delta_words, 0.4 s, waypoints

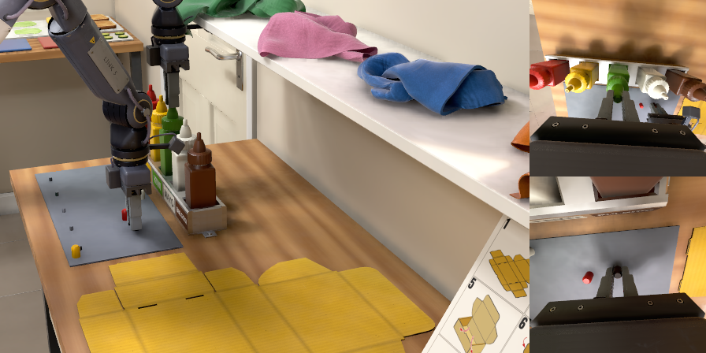R -244 655 1397, 0 100 0, 37 0 -93, 14. L -186 476 1592, 0 100 0, 37 0 -93, 14. Base. Camera 678, 0 37 93, 100 0 0

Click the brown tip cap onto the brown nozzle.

R up 19 away 1 close 13 L down 9 tipaway 0 open 14 B500500500
